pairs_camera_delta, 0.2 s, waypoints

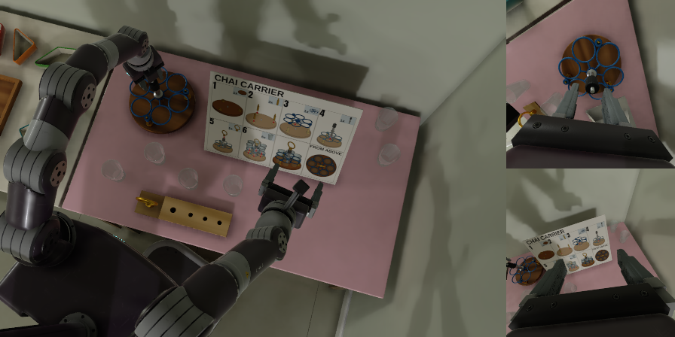R 96 27 1111, 32 -51 80, 91 40 -11, 94. L -290 -252 1429, 1 24 97, 79 -60 15, 44. Base. Camera 1510, 0 -25 -97

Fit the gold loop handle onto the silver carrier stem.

R: position x=+1 y=+0 z=+0 | L: position x=-1 y=+19 z=-19 rotation rx=-0.3 ry=+0.1 rz=+1.2 | base forward=+0 left=+0 turn_left=+0.0
